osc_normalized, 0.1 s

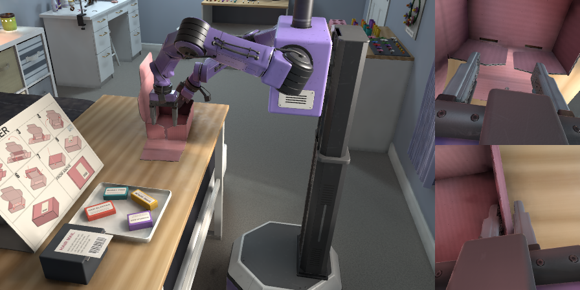R 541 -194 39, 58 -5 -82, 9 -99 12, 19. L 519 38 83, 2 0 -100, -100 -8 -2, 71. Base. Camera 90 1317 750, 15 -85 -50, -98 -18 1

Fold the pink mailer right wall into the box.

[-0.002, 0.001, -0.041, 0.000, 0.000, 0.000, 0.67, 0.000, 0.000, 0.000, 0.000, 0.000, 0.000, -0.54, 0.000, 0.000, 0.000]
